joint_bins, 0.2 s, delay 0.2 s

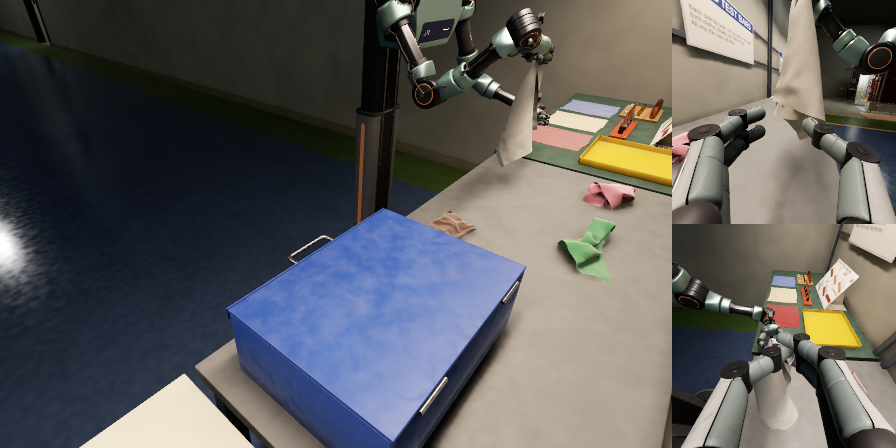R joints 31 1 104 72 -107 36, 507 -28 1242, 0 91 -42, 99 5 10, 0, tips 0 1 143, 12 0 145, -12 4 148. L joints 7 17 65 117 -85 -19, 484 151 1004, 25 -96 14, -97 -26 0, 40, tips 0 29 145, 12 -28 146, -12 -29 146. Torso joints 849. Base. Camera 896 -1427 1458, -56 63 -54, 75 66 0

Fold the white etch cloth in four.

128 127 130 126 127 110 0 128 128 128 128 128 128 128 128 128 128 128 127 128 128 128 81 128 128 128 128 128 128 128 128 128 128 128 128 128
